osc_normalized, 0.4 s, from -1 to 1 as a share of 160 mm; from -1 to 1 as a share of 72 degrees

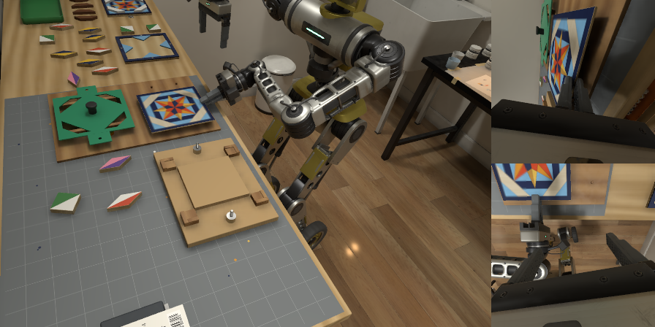R 323 -241 207, 0 0 -100, 0 -100 0, 110. L 408 -151 33, 89 -20 -42, -41 9 -91, 7. Base. Camera 970 668 725, -50 -51 -69, -78 61 12

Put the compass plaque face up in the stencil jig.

[0.000, 0.000, 0.000, 0.000, 0.000, 0.000, -1.00, -0.008, 0.001, 0.085, -0.021, -0.073, 0.001, 1.00, 0.000, 0.000, 0.000]
